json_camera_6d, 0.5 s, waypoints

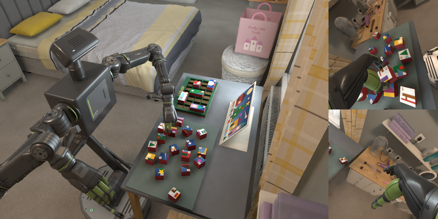R -225 261 810, 4 74 68, 93 22 -29, 96, tips 15 -12 123, 21 106 124, 4 106 125, -13 107 122, -28 104 102. L 17 101 1413, 2 71 70, -13 -70 71, 41, tips 15 -19 124, 24 -75 125, 6 -74 125, -10 -43 56, -22 -42 51. Base. Camera 1909, -4 -73 -68
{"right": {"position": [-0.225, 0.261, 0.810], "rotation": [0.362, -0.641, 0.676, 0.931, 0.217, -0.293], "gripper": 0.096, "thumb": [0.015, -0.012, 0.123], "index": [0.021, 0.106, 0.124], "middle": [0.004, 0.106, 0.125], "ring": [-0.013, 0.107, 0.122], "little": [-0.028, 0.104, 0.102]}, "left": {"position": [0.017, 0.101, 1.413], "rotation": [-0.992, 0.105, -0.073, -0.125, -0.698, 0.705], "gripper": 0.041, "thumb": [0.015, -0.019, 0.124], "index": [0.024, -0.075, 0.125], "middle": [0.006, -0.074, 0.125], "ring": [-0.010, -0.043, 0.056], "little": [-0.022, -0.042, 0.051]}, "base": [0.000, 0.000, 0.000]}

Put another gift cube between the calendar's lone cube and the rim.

{"right": {"position": [-0.225, 0.260, 0.810], "rotation": [0.362, -0.641, 0.676, 0.931, 0.216, -0.294], "gripper": 0.096, "thumb": [0.015, -0.012, 0.123], "index": [0.021, 0.106, 0.124], "middle": [0.004, 0.106, 0.125], "ring": [-0.013, 0.107, 0.122], "little": [-0.028, 0.104, 0.102]}, "left": {"position": [0.072, 0.009, 1.509], "rotation": [-0.686, 0.530, -0.498, -0.727, -0.491, 0.480], "gripper": 0.026, "thumb": [0.016, -0.032, 0.121], "index": [0.023, -0.067, 0.124], "middle": [0.006, -0.068, 0.124], "ring": [-0.011, -0.043, 0.056], "little": [-0.021, -0.041, 0.051]}, "base": [0.000, 0.000, 0.000]}
